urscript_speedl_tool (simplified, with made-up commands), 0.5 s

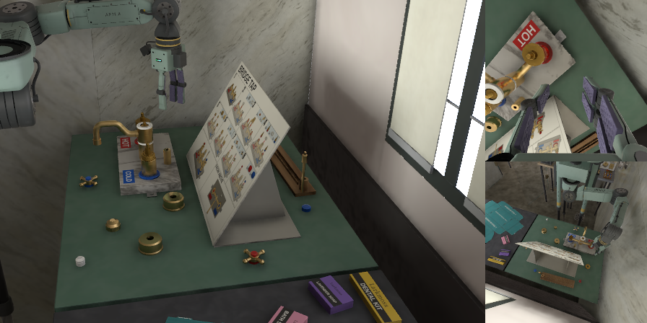R -183 558 1421, 0 100 0, 49 0 87, 53. Base. Camera 1456, 1 46 89, 100 -2 0

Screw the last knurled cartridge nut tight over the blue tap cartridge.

speedl(in_tool([-0.134, 0.110, 0.130, -0.01, 0.00, -1.36]), a=5)
rq_move(143)
set_base([0.000, 0.000, 0.000])
